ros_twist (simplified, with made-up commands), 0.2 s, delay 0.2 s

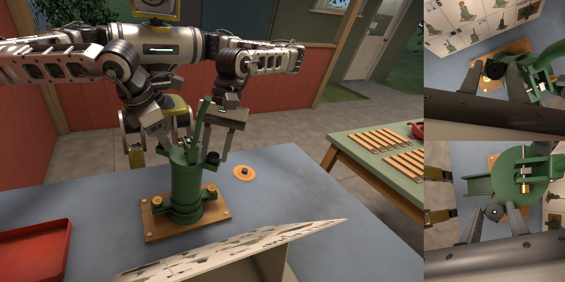R 419 -59 255, -4 37 -93, 99 13 0, 38. L 504 44 255, 30 -22 -93, -59 -81 0, 39. Base. Camera 846 -137 570, -73 36 -58, 37 92 11

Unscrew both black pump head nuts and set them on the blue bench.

right_twist: {linear: {x: -0.005, y: 0.000, z: -0.004}, angular: {x: -0.01, y: -0.01, z: -1.91}}
right_gripper: {position: 0.038}
left_twist: {linear: {x: 0.007, y: -0.001, z: -0.001}, angular: {x: 0.03, y: -0.02, z: -1.90}}
left_gripper: {position: 0.038}
cmd_vel: {linear: {x: 0.000, y: 0.000}, angular: {z: 0.00}}
